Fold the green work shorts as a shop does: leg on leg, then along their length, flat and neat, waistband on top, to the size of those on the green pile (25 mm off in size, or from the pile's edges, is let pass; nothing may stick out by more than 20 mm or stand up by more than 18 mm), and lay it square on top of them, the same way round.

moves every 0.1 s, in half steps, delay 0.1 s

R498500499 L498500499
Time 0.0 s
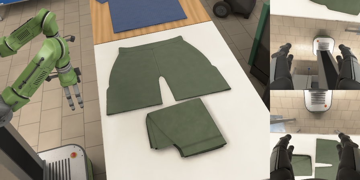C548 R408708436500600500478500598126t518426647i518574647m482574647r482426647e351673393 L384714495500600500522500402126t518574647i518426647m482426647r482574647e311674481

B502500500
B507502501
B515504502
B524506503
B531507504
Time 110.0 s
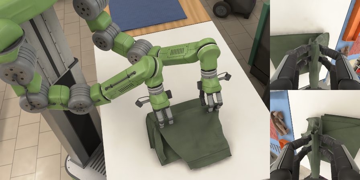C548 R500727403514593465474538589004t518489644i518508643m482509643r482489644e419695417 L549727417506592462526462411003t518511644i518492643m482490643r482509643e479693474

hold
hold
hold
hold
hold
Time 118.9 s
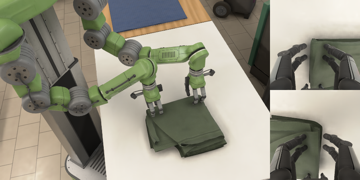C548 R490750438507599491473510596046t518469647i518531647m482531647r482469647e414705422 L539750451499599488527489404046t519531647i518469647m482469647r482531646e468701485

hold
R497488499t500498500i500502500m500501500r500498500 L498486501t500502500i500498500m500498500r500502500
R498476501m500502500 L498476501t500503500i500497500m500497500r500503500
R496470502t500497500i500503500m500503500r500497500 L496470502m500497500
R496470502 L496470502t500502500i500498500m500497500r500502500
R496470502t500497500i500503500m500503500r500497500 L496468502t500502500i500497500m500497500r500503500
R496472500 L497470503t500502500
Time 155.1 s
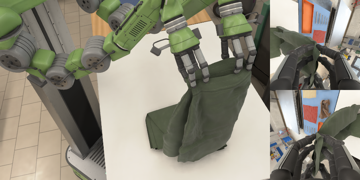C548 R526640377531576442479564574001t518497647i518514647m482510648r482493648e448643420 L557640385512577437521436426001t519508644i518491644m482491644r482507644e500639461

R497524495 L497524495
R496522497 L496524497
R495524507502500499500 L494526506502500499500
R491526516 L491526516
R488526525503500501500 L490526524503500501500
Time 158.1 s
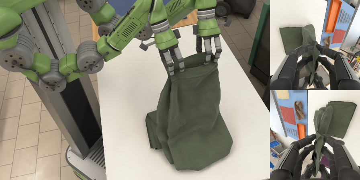C548 R514669420525587457476549584001t518497647i518514647m482510648r482493648e435659438 L545669428505587451524451416001t519508644i518491645m482491644r482507644e487664484

R488500527 L489500526503500501500
R488500525503500501500 L488500525503500501500
R492500514 L491500516
R494498506e485468497 Le496486505
hold
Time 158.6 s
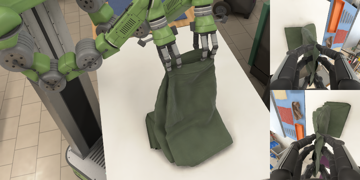C548 R512670425524587458476548585001t518497647i518514647m482510648r482493648e433657439 L543670433505588452524452416001t519508644i518491645m482491644r482507644e484663487

hold
L496496500502500499500
hold
hold
hold
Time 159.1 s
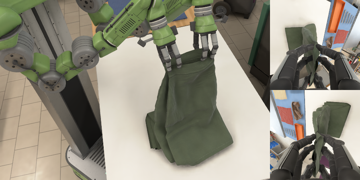C548 R512670425524587458476547585001t518497647i518514647m482510648r482493648e432655439 L543670433505588453524453415001t519508644i518491645m482491644r482507644e484662487

hold
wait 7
B498501500
B490504500
B476510500
B463515499
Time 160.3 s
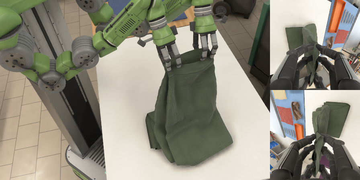C548 R511670427524588459476547585001t518497647i518514647m482510648r482493648e429655443 L542670435504588453524454415001t519508644i518491645m482491644r482507644e482662491

B459517499
L488490516 B467513500
B483507500
hold
hold
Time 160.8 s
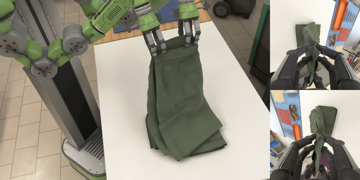C548 R500668444525587457476549584001t518497647i518514647m482510648r482493648e422655455 L531668452505587452524452416001t519508644i518491645m482491644r482507644e475662502

hold
hold
hold
hold
hold
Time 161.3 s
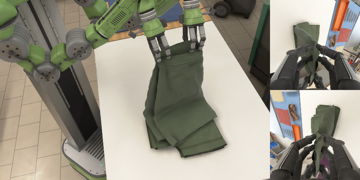C548 R503669441524587458476547585001t518497647i518514647m482510648r482493648e422655454 L534669449505588453524453415001t519508644i518491645m482491644r482507644e474662502

hold
hold
hold
R497498499 L497498499
hold
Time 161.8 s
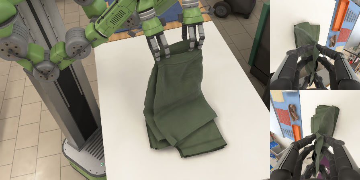C548 R503670440524588458476547585001t518497647i518514647m482510648r482493648e423655454 L534670448504588453524453415001t519508644i518491645m482491644r482507644e475662502

L492494507 B499500500
R494496501 L496496500 B498501500
R498498492 L498498492 B497502500
R501500486 L500498488 B496503500
R503500485 L502500487 B495504500
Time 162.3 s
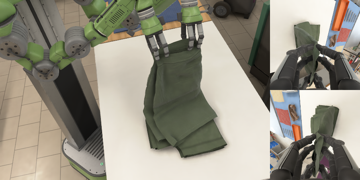C548 R503670441524587458476547585001t518497647i518514647m482510648r482493648e422655455 L534669449505588453524453415001t519508644i518491645m482491644r482507644e475662503

R501498486 L501498486 B494505500
R500496484 L500496484 B492506500
R501496481 L502496483 B491506499
R502496478 L503498480 B490507499
R503498476 L503496476 B489508499
